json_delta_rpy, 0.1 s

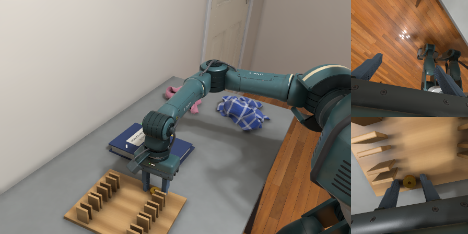R 496 -136 24, 0 1 -100, 87 -49 0, 44. L 272 390 295, 0 0 -100, 0 -100 0, 110. Base. Camera 531 490 645, -10 -85 -52, -99 8 7

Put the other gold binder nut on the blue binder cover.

{"right": {"grip": 0.19}}
